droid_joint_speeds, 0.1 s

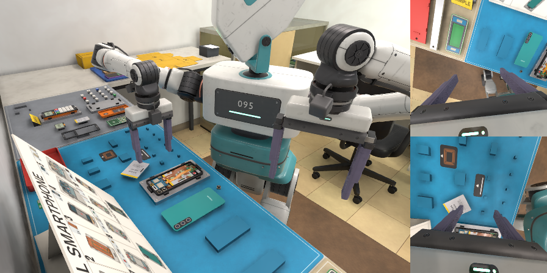R joints 132 63 -108 133 -63 92 4, 303 -240 45, 0 -1 -100, -89 45 0, 93. L joints 130 45 -96 100 -58 107 -121, 393 213 171, 0 0 -100, 0 -100 0, 128. Torso joints 210. Base. Camera 840 198 514, -77 -37 -52, -43 90 0

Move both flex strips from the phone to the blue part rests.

[0.07, -0.93, -0.13, -0.38, 0.19, -0.46, 0.31, 0.25, 0.02, -0.01, 0.01, -0.05, 0.02, 0.04, -0.02, 0.00, -0.018, 0.000, 0.000, 0.00]
